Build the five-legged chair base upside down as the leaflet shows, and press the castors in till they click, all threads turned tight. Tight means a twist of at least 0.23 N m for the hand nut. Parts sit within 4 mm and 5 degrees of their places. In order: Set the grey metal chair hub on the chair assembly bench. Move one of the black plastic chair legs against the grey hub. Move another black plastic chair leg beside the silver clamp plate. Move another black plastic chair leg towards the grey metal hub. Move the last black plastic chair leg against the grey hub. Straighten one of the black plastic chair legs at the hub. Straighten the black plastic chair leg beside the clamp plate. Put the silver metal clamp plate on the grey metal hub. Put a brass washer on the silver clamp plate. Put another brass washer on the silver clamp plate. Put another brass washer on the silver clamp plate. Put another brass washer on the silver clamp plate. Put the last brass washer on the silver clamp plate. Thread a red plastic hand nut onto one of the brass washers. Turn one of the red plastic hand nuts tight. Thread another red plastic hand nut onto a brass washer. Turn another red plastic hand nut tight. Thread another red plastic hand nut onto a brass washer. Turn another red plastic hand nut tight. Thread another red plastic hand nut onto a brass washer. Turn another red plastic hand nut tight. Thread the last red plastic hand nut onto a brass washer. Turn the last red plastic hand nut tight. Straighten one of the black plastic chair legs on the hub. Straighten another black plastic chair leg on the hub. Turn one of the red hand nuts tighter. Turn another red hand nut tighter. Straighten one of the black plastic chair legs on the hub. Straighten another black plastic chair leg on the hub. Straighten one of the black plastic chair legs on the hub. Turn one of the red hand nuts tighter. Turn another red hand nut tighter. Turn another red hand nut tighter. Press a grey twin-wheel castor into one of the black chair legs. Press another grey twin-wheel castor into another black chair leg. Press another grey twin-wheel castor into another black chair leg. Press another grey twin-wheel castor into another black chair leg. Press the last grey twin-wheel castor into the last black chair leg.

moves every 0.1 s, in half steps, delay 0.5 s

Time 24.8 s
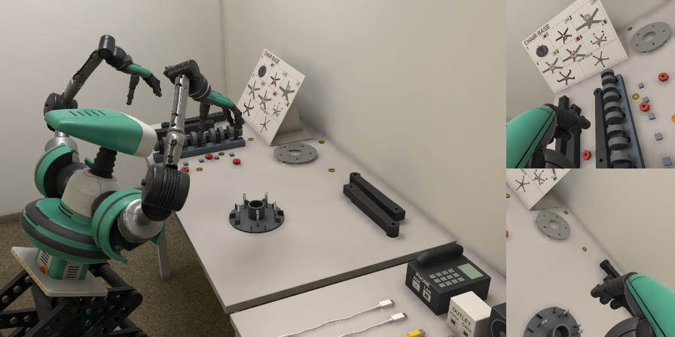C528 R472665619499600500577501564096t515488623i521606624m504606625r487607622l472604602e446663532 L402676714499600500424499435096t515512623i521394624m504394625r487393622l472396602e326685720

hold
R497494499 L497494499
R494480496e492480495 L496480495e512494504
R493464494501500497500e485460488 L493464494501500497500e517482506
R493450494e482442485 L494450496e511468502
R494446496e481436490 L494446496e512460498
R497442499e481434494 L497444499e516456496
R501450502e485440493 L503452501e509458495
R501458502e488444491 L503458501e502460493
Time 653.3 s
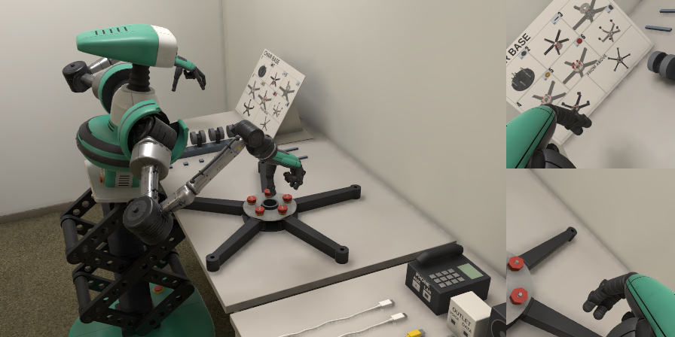C528 R515697586501600500583499556053t515513625i524581626m506580625r490540566l479539560e431694546 L430697798501600500401501489096t515512623i524394624m506394625r491460566l478461560e332671766

hold
hold
B499500500
B492500500
B481500500
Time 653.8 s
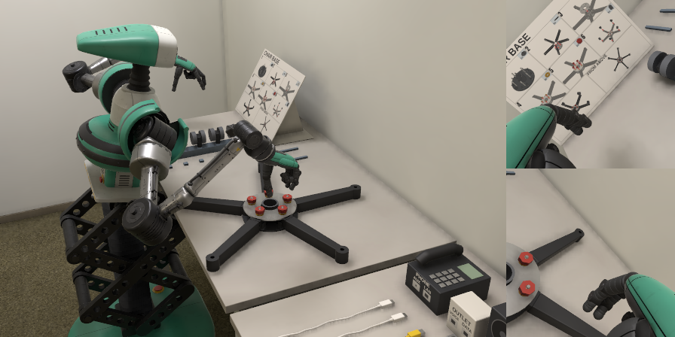C528 R514696584500600500581500559053t515513625i524581626m506580625r490540566l479539560e430694546 L430697798501600500401501489096t515512623i524394624m506394625r491460566l478461560e332671766

R495498498 B469501500
B458501500
B449501500
B442500500
B436500500
B433501501
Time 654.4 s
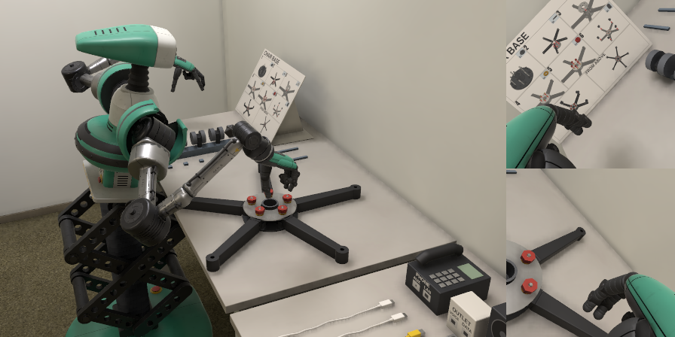C528 R513696584500600500581500559053t515513625i524581626m506580625r490540566l479539560e427694545 L429698797500600500401500489096t515512623i524394624m506394625r491460566l478461560e329671765

B433501501
B435501500
B438501500
B445501500
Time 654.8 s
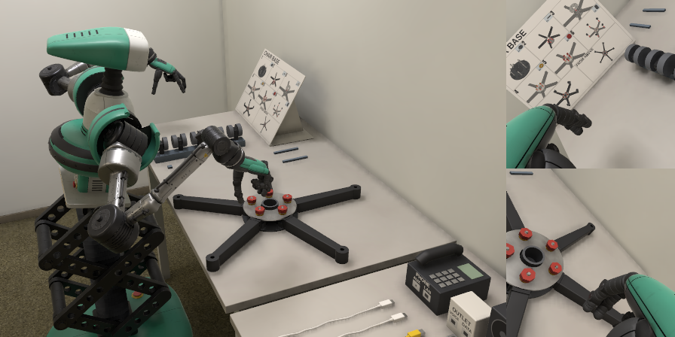C528 R491696576500600500581500559053t515513625i524581626m506580625r490540566l479539560e408694537 L408697790500600500401500489096t515512623i524394624m506394625r491460566l478461560e309671758

B454500500
B464500500
B475500500
B487500500
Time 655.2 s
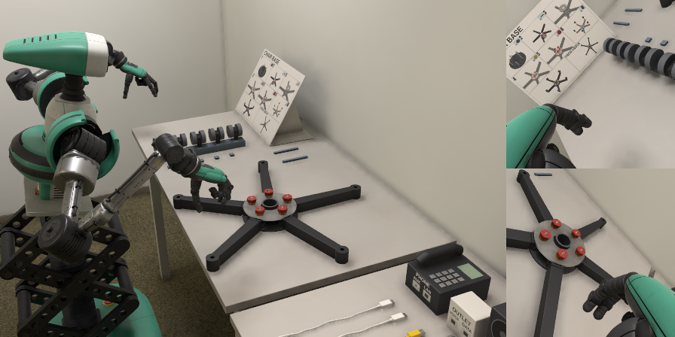C528 R465696566501600500581500559053t515513625i524581626m506580625r490540566l479539560e382694528 L381697779501600500401501489096t515512623i524394624m506394625r491460566l478461560e283671747

hold
hold
hold
hold
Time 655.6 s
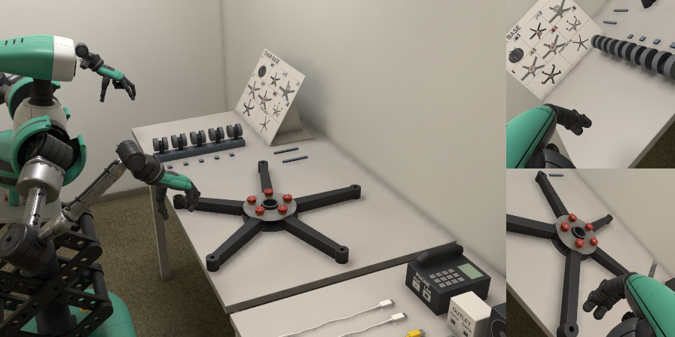C528 R446696559501600500581499559053t515513625i524581626m506580625r490540566l479539560e363694520 L362697772501600501401501489096t515512623i524394624m506394625r491460566l478461560e264671740

hold
hold
hold
hold
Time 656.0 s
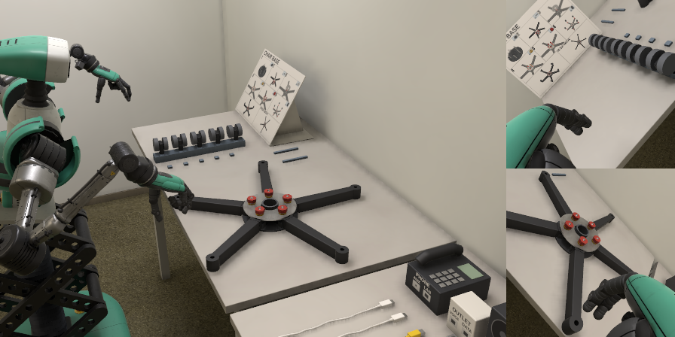C528 R444696558500600500581500559053t515513625i524581626m506580625r490540566l479539560e360694519 L360697771500600500401501489096t515512623i524394624m506394625r491460566l478461560e261671739

hold
hold
hold
hold
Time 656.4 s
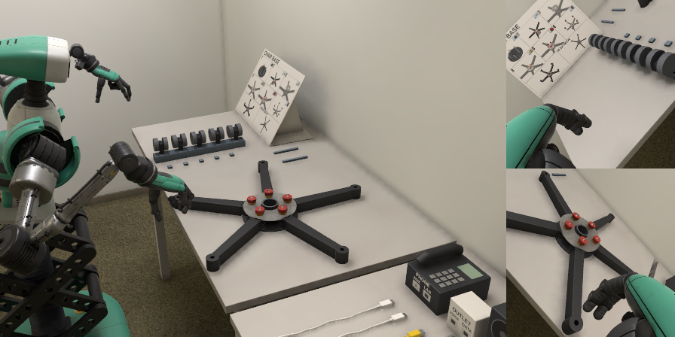C528 R443696558500600500581500559053t515513625i524581626m506580625r490540566l479539560e360694519 L359697771501600500401501489096t515512623i524394624m506394625r491460566l478461560e261671739

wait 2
L521504482500508500500t500493501i500506501m500502500
L546508462500518500500t500487501i500512501m500508500
L568512443500528500500t500484501i500514501m500512500
L580514432500534500500t500487500i500512500m500512500
L586516426500536500500t500487500i500512500m500512500
L587516423500536500500t500494500i500510500m500512500
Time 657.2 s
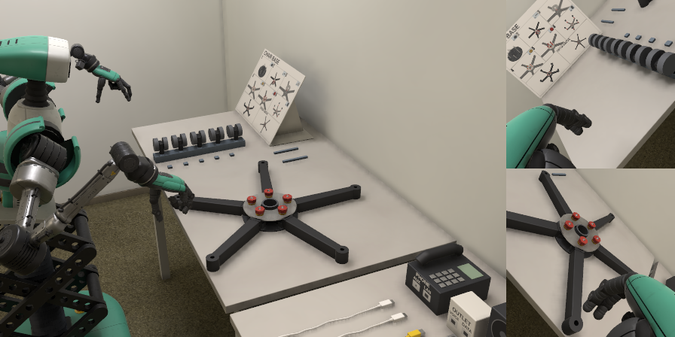C528 R444696558500600500581500559053t515513625i524581626m506580625r490540566l479539560e360694519 L360697771500600500401501489096t515512623i524394624m506394625r491460566l478461560e261671739

L589516423499536498500t500495500i500505500m500510500
L589516424499536498500i500502500m500505500
L588516425499534498500t500497500i500501500m500500499
L587516423500534500500t500493500i500504500m500502500r500500498l501500498
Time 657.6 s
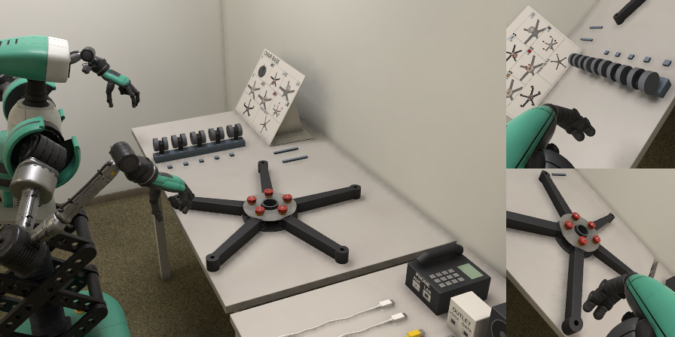C528 R444696558500600500581500559053t515513625i524581626m506580625r490540566l479539560e360694519 L372699760500600500400500507073t515496624i524410626m506406625r491460566l478461560e269669746

L584516420500536500500t500499500i500501500m500501500r499500500l501500500
L581516419499538498500e609496519
L577516414499540498500t500503500l500500501
L571516410501540497500i500499500r500500501
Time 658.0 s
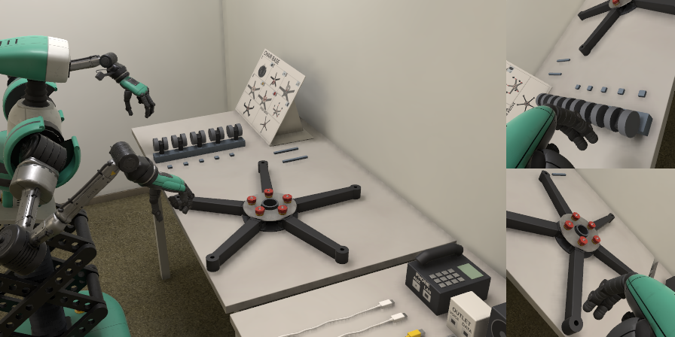C528 R443696558500600500581500559053t515513625i524581626m506580625r490540566l479539560e360694519 L388702746500600500405500530055t515488624i524419625m506418625r491460566l478461560e286667757

L563520404499540498500
L558518402499542498500e607504484
L550520398500544500500e607504473
L542520395500544500500e603508466
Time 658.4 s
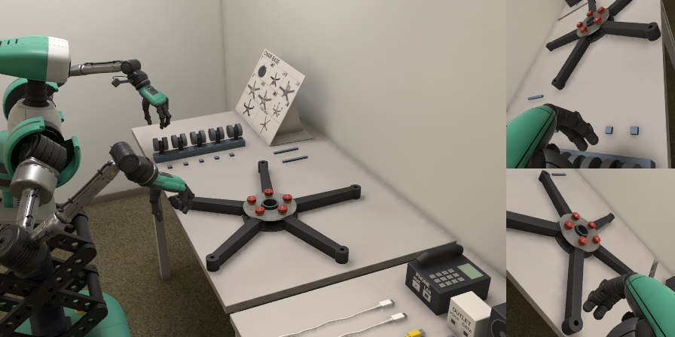C528 R444696558500600500581500559053t515513625i524581626m506580625r490540566l479539560e360694519 L406706730499600500416499554049t515484624i524421626m506420625r490460565l479461559e309667764

L535518391499544498500e597510458
L528522390499544498500e593514453
L522518387499544498500e587512447
L515522386500544500500e585516437
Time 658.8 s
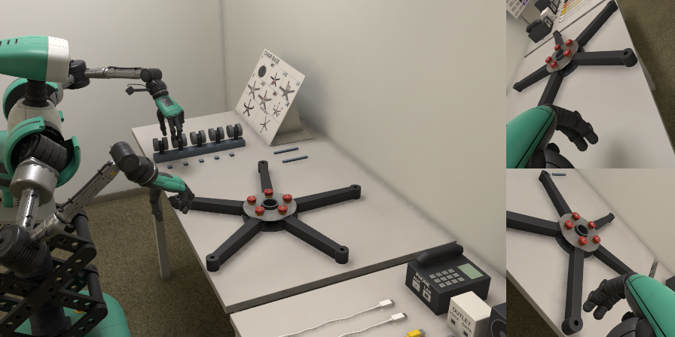C528 R444696558500600500581500559053t515513625i524581626m506580625r490540566l479539560e360694519 L422710708500600500439500579052t515486624i524420625m506419625r490460566l479461560e333668762

L514518386499544498500e581516430
L514518386499544498500e577514420
L512522389500544500500e572516412
L513518395500542500500e564512408
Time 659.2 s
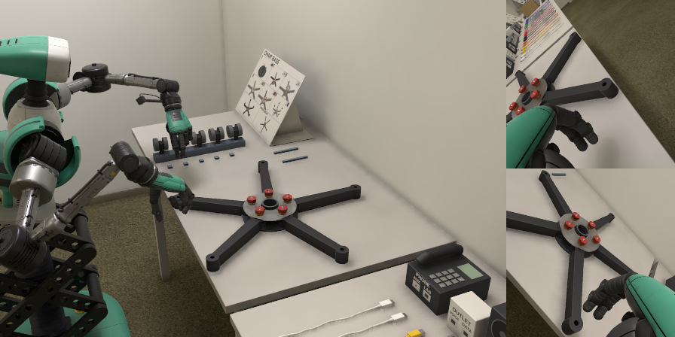C528 R444696558500600500581500559053t515513625i524581626m506580625r490540566l479539560e360694519 L429714688499600500464500593052t515486624i524420625m506419625r490460566l479461560e354669753

L508514416499532498500
L506510440499522498500
L503504469499512498500
hold
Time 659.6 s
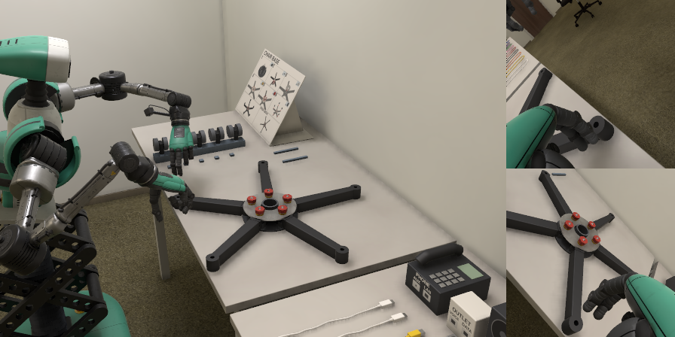C528 R444696558500600500581500559053t515513625i524581626m506580625r490540566l479539560e360694519 L432718664500600500496500600052t515486624i524420625m506419625r490460566l479461560e372673738

hold
L499500503500500500500
hold
L500502500
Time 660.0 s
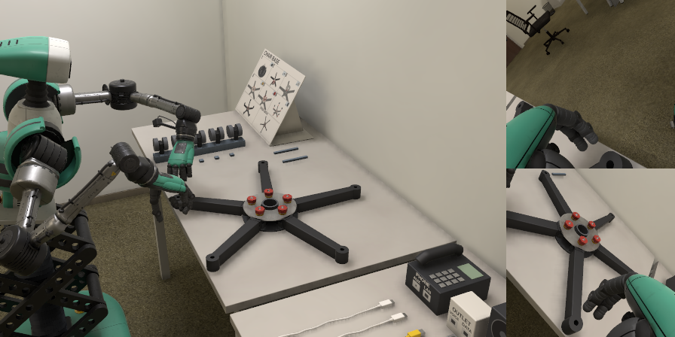C528 R444696558500600500581500559053t515513625i524581626m506580625r490540566l479539560e360694519 L434722645500600500523500597052t515486624i524420625m506419625r490460566l479461560e383675722

L498518501
L494536502
L495544504
L496542501
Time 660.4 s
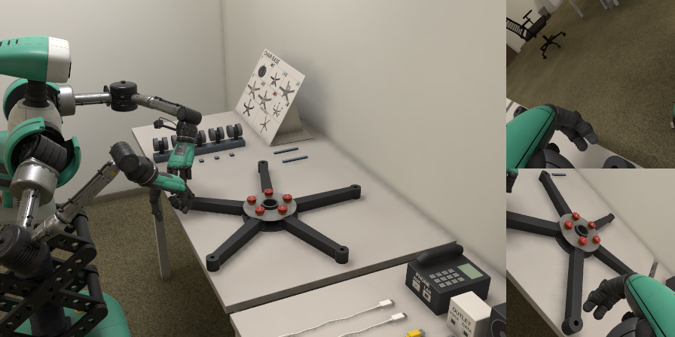C528 R444696558500600500580500559053t515513625i524581626m506580625r490540566l479539560e360694519 L435723642500600500527500596052t515486624i524420625m506419625r490460566l479461560e383675720

L498540501e499512496
L498534501
L500520500
hold
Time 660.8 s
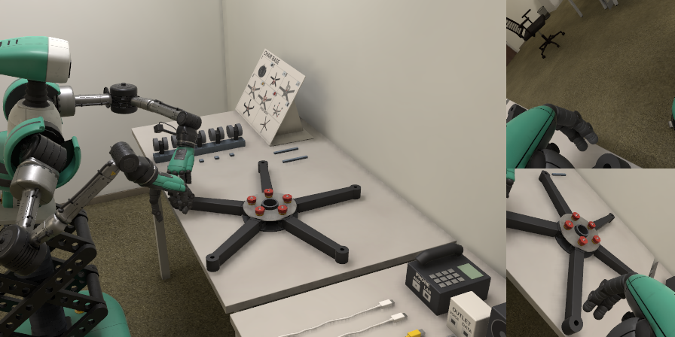C528 R444696558500600500581500559053t515513625i524581626m506580625r490540566l479539560e360694519 L434728642500600500527500596052t515486624i524420625m506419625r490460566l479461560e383677721

hold
hold
hold
hold
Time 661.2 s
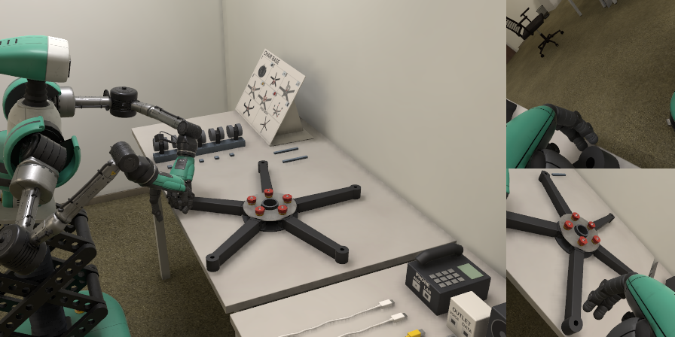C528 R444696558500600500581500559053t515513625i524581626m506580625r490540566l479539560e360694519 L434735643500600500527500596052t515486624i524420625m506419625r490460566l479461560e382681720

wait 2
Lt500494500i500506500m500505500
Lt500489500i500511500m500511500
Lt500488500i500512500m500512500
Lt500489500i500506500m500511500
Lt500497500i500503500m500505500
L498500501t500499499i500503499m500500499
Lt501494498i499506498m500502498r500500498l500500498
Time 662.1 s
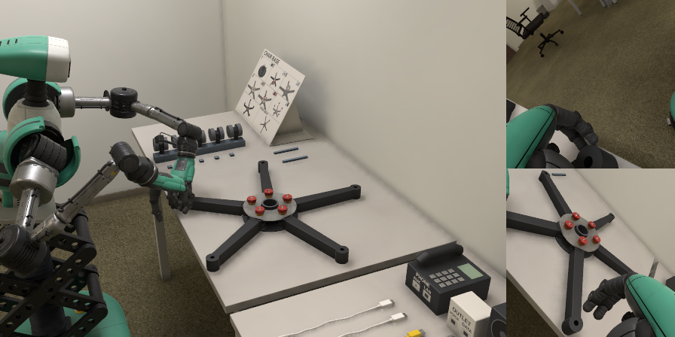C528 R444696558500600500581500559053t515513625i524581626m506580625r490540566l479539560e360694519 L434736643500600500526500596050t515485624i524421626m506421625r490460566l479461560e382681720

Lt501489497i499507498m500504498r500500497l501500497
Lr500500497
Lm500505499r500500497l501499497
Lt502490498r500500497
Li499507499r500500497l500500498
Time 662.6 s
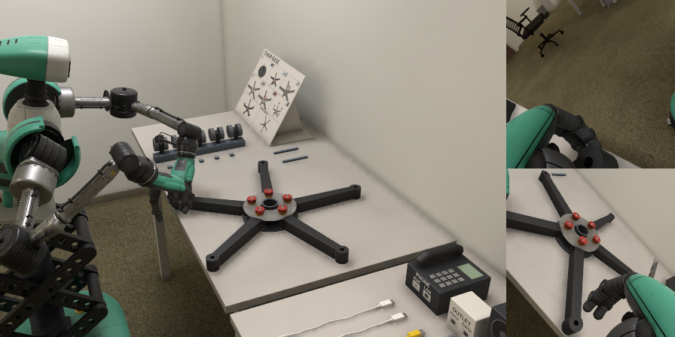C528 R444696558500600500581500559053t515513625i524581626m506580625r490540566l479539560e360694519 L434736643500600500526500596030t515476625i524431626m506432626r490460566l479461560e382681720

Lt502489498r500500497l500500498
Ll500500498
Lr500499497l500499498
Ll500499498
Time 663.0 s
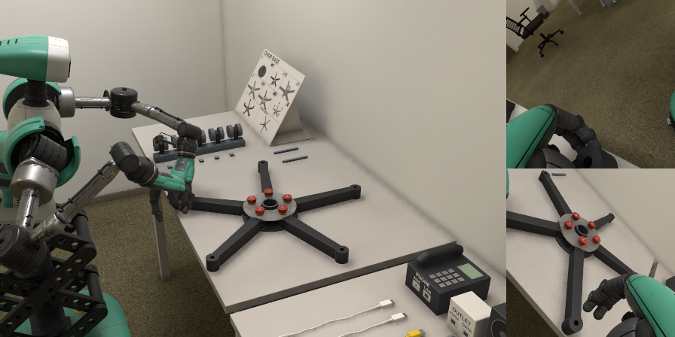C528 R444696558500600500581500559053t515513625i524581626m506580625r490540566l479539560e360694519 L434736643500600500526500596028t515475624i524432625m506432625r490460563l479461557e382681720

hold
hold
L501498504r500499499l500499499
L501498508
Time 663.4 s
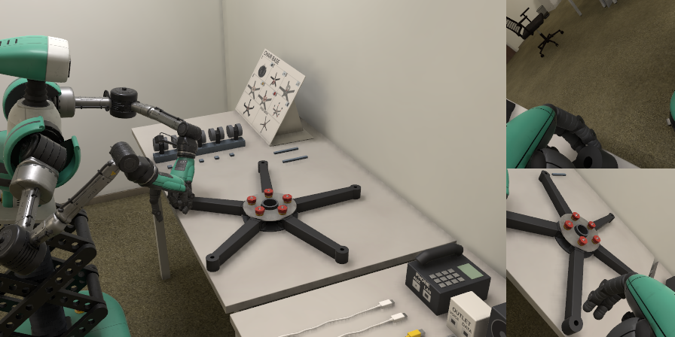C528 R444696558500600500581500559053t515513625i524581626m506580625r490540566l479539560e360694519 L434736643500600500526500596028t515475624i524432626m506433625r490460559l479460554e382681720

L502498512
L502500510i499508498r499498499
L502500506
hold
hold
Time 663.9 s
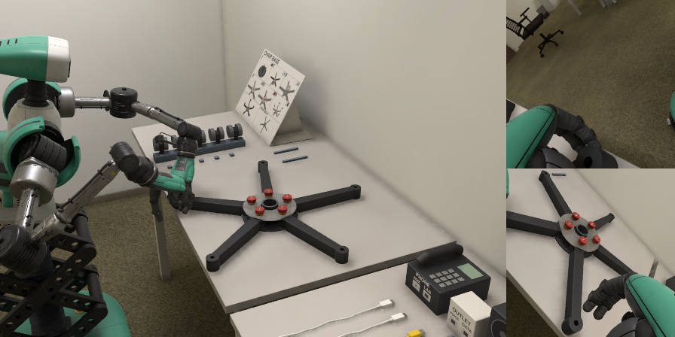C528 R444696558500600500581500559053t515513625i524581626m506580625r490540566l479539560e360694519 L434736643500600500527500596028t515475624i524432626m506433625r490459557l478459552e382681720

Lt502492498i499506498m500504498
Lt501497500i500502500m500501500
Lt500501500i500499500m500499500
Lt500501500i500499500m500499500
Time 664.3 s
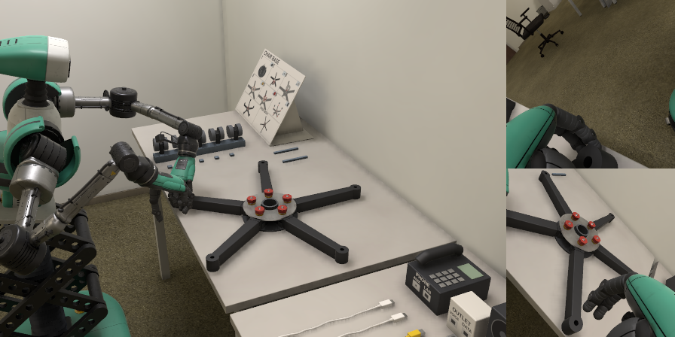C528 R444696558500600500581500559053t515513625i524581626m506580625r490540566l479539560e360694519 L434736644500600500527500596028t514475624i524432626m506432625r490457556l478458551e382681721

Lt500502500i500498500m500498500
Lt500502500i500498500m500498500
Lt500505500i499494500m500494500r500501501l500501501
Lt500509500i499490500m500490500r500501502l500500503
Lt501508500i500492500r500502506l500501503
Lr500501504l501502506
Li500499500r500501507l501501503
Ll500500503
Lr500501503l500500502
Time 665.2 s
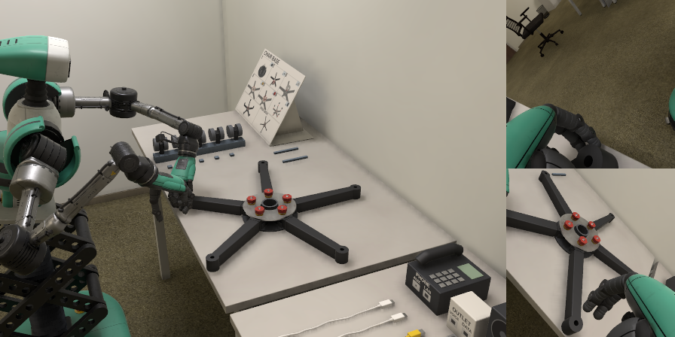C528 R444696558500600500580500559053t515513625i524581626m506580625r490540566l479539560e360694519 L434736645500600500526500596036t514479624i524427626m506428625r490457556l478458551e382681721

Lr500500502
hold
Ll501500501
L500496500
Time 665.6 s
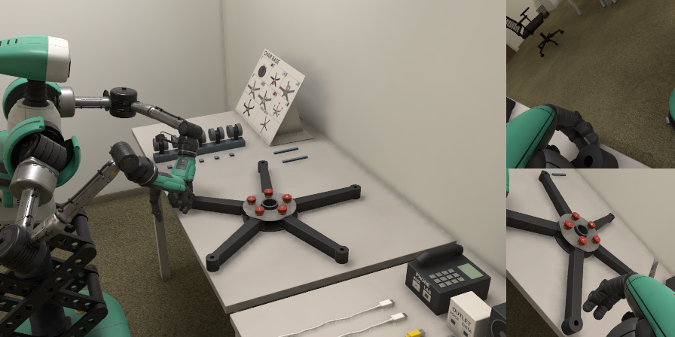C528 R444696558500600500581500559053t515513625i524581626m506580625r490540566l479539560e360694519 L434736645500600500526500596052t515486624i524419626m506420625r490459562l478460557e382681721

L500482500l501501501
L500466500
L498454501
L498448501
L500452500
L500462500e504476500
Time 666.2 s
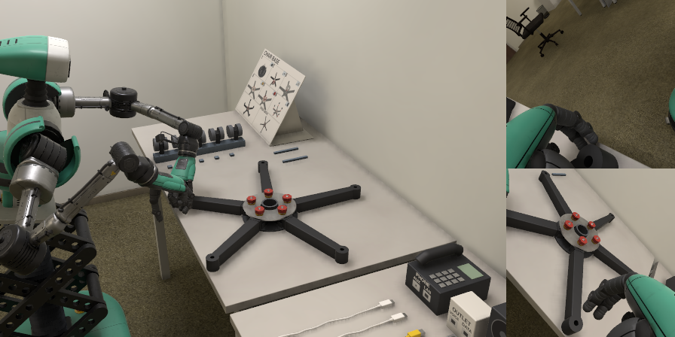C528 R444696558500600500581500559053t515513625i524581626m506580625r490540566l479539560e360694519 L434736645500600500526500596052t515487624i524419626m506420625r490460566l478460559e382681721

L500478500
hold
hold
hold
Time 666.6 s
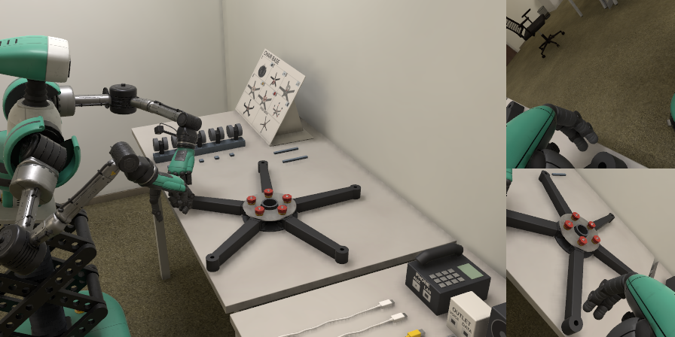C528 R444696558500600500581500559053t515513625i524581626m506580625r490540566l479539560e360694519 L434727645500600500526500596052t515487624i524419626m506420625r490460566l479461560e382678722

hold
hold
R509510501500516500500 L495494527500490500500
R522524502500532500500 L492488558500478500500
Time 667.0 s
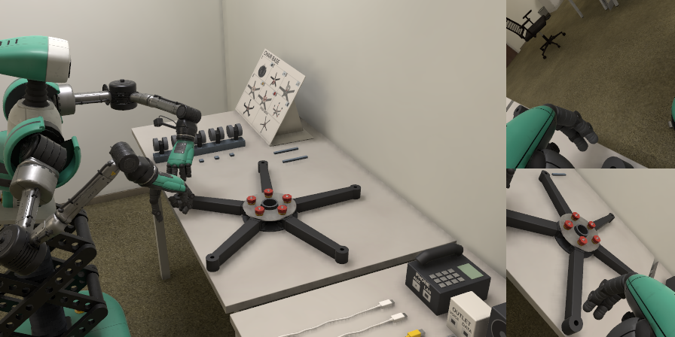C528 R444696558500600500581500559053t515513625i524581626m506580625r490540566l479539560e360694519 L434722645500600500526500596052t515487624i524419626m506420625r490460566l479461560e382675722

R532534505502548499500 L490482589500466500500
R537540508501560497500e499496498 L487480603500458500500e437484589
R541546506501566497500e509492497 L486478612500456500500e425480587
R544548505501568497500e521482494 L486478614500456500500e420484578
R544548505501568497500e534470494 L485478614500454500500e417486569
R545548507501568497500e547464495 L482478613499454503500e416486561
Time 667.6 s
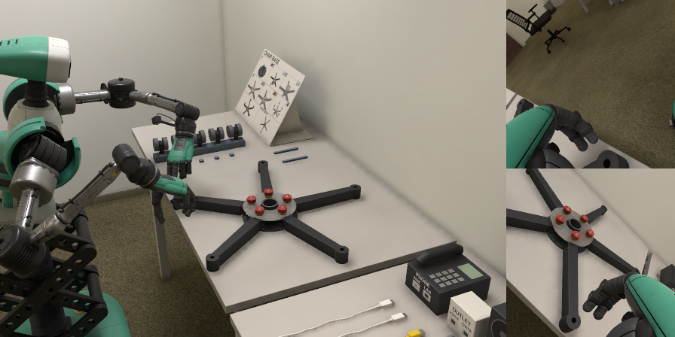C528 R445698558500600500585500553053t515513625i524581626m506580625r490540566l479539560e359694519 L434721648500600500522500598052t515487624i524419626m506420625r490460566l479461560e379674728

R543546508501566497500e559458498 L478476613499456503500e411486554
R541544506501560497500e566448501 L472478610500456500500e408488546
R532536505500548500500e559448504 L465478607500456500500e402488540
R521524505500534500500 L456478606501456502500
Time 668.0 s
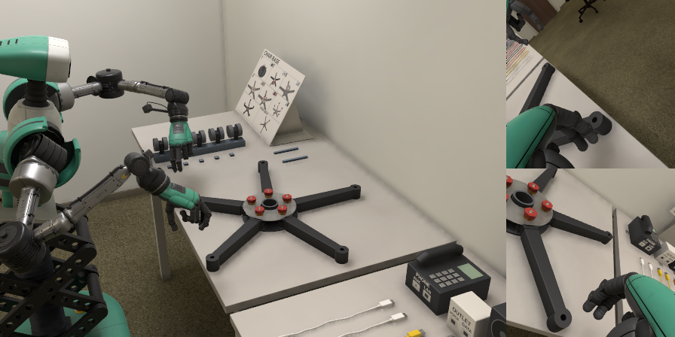C528 R453707559499600500599501512053t515513625i524581626m506580625r490540566l479539560e361691518 L431717670500600500492500600052t515487624i524419626m506420625r490460566l479461560e364671746

R510512503499518498500 L448478602501456502500
R502504499499506498500 L442478598500458500500
L435478594500460500500
L429480590501460502500
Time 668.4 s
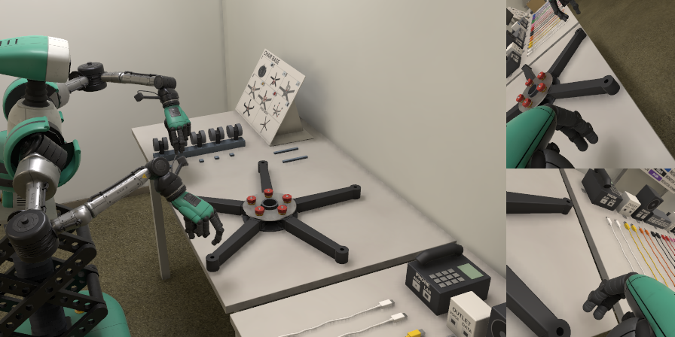C528 R463718559500600500591500459053t515513625i524581626m506580625r490540566l479539560e373682517 L426712696500600500456501590052t515487624i524419626m506420625r490460566l479461560e345669758

L423482586501460502500
L419482581501462502500
L415482576501464502500
L412482575501464502500
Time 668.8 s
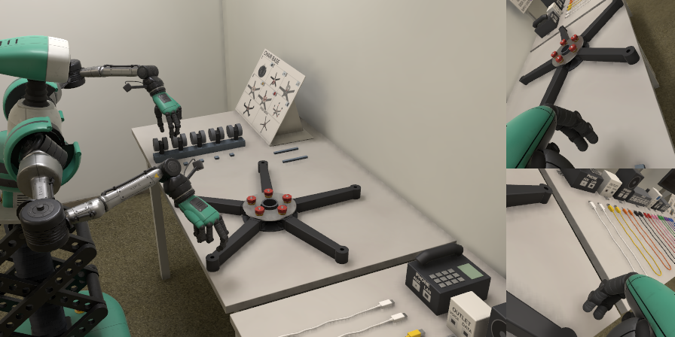C528 R466722560500600500584500445053t515513625i524581626m506580625r490540566l479539560e379677518 L416708718500600499430501571052t515487624i524419626m506420625r490460566l479461560e322667764

R500500500 L412482573501464502500e404510459
L412482573501464502500e413514453
L412482573500466500500e419514449
L412482575500466500500e429508447
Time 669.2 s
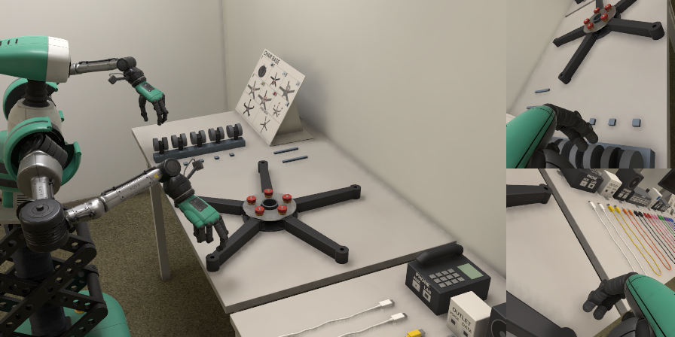C528 R466722560500600500584500445053t515513625i524581626m506580625r490540566l479539560e379677518 L400704736500600499412501547052t515487624i524419626m506420625r490460566l479461560e298667762

L414482572501466502500e442510451
L419484568499466503500e457510458
L435486556499472503500
L452492539501482502500
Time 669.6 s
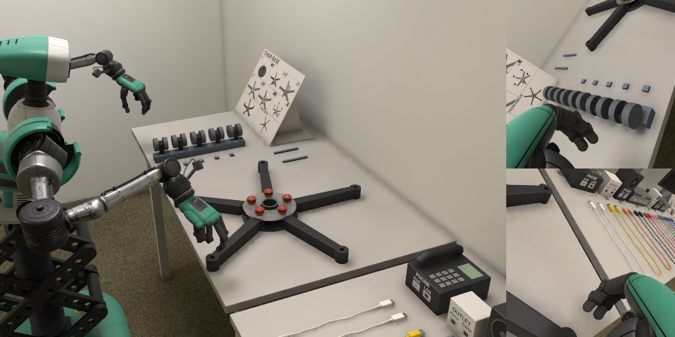C528 R466722560500600500584500445053t515513625i524581626m506580625r490540566l479539560e379677518 L384701749500600500403500526052t515487624i524419626m506420625r490460566l479461560e278669753

L476494522501490502500
hold
L500500500
hold
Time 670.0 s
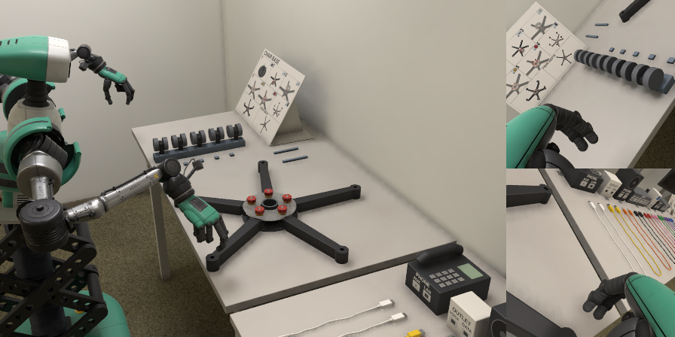C528 R466722560500600500584499445053t515513625i524581626m506580625r490540566l479539560e379677518 L365696767501600499400501497052t515487624i524419626m506420625r490460566l479461560e264671742

R500502500
R500516500
R503532501501500502500
R503540501
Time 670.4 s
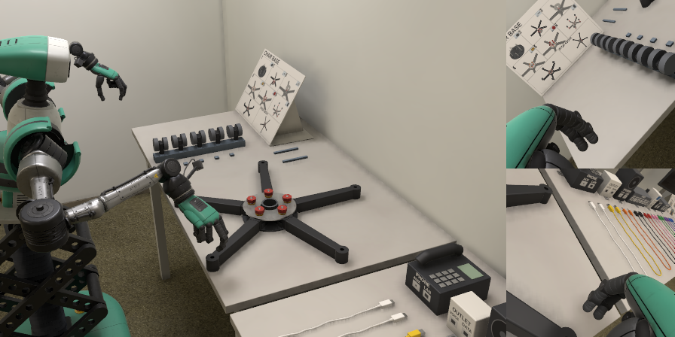C528 R466722560500600500584500445053t515513625i524581626m506580625r490540566l479539560e379677518 L358695772500600499401500488052t515487624i524419626m506420625r490460566l479461560e261671739

R503540501
R501538502502500499500e504486499
R501536502
R500534500
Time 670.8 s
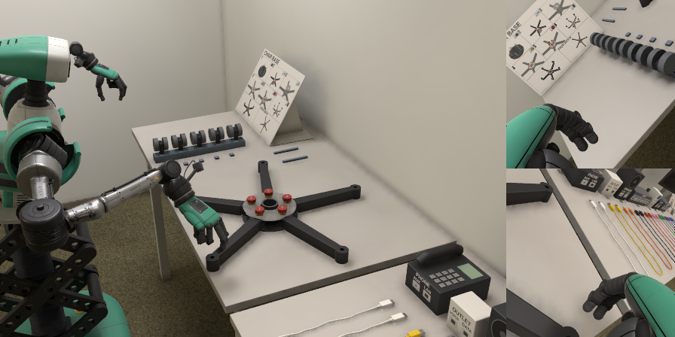C528 R466723560500600500584500445053t515513625i524581626m506580625r490540566l479539560e379677518 L358695772500600499401500488052t515487624i524419626m506420625r490460566l479461560e261671739

R500528500
R500518500
hold
hold
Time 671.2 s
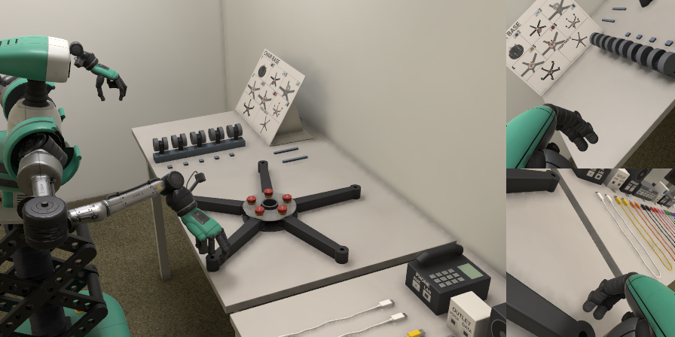C528 R466733560500600500584501445053t515513625i524581626m506580625r490540566l479539560e380675518 L358695772500600499401500488052t515487624i524419626m506420625r490460566l479461560e261671739

hold
Rt500506500i500494500m500494500
Rt500511500i500489500m500489500
Rt500512500i500487500m500488500
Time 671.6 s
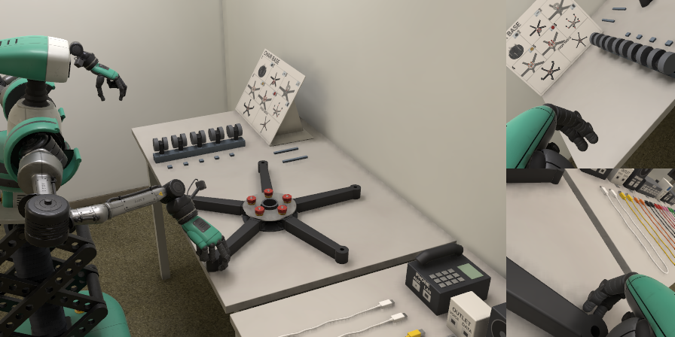C528 R466738560500600500584500445053t515513625i524581626m506580625r490540566l479539560e381674519 L358695772500600499401500488052t515487624i524419626m506420625r490460566l479461560e261671739

Rt500511500i500493500m500490500
Rt500504500i500494500m500495500
Rt500503499i499497499m500499499
Rt500508498i499495499m500497498r500501498l500501498
Rt501513496i499494498m500494497r500500497l500500497
Rt501511497i499495498m500495498r500500497l501500497
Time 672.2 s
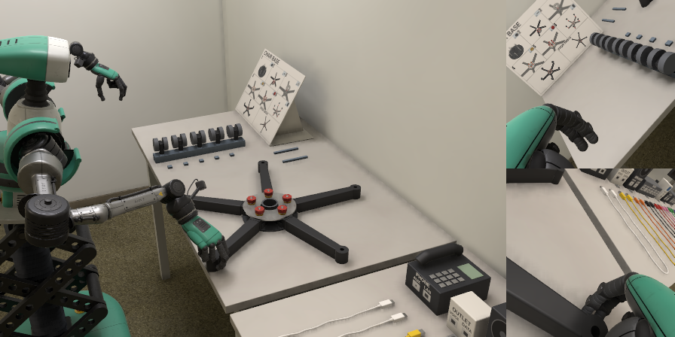C528 R466738560500600500584500445033t515522625i524570626m506570625r490540566l479539560e381674519 L358695772500600499401500488052t515487624i524419626m506420625r490460566l479461560e261671739

Rt500508498i499496499m500496499r500500497l501500497
Rr500500497
Rr500500497l500500498
Rr500500497l500500498
hold
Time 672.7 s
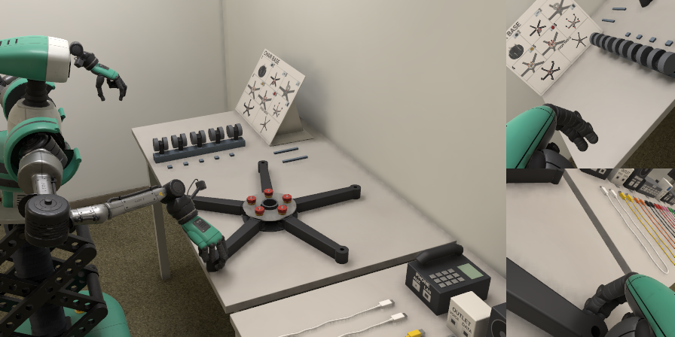C528 R466738560500600500584500445029t515524625i524567626m506568625r490540564l479539558e381674519 L358695772500600499401499488052t515487624i524419626m506420625r490460566l479461560e261671739

Rr500501498l500501498
hold
hold
R496498501r499501499l500501499
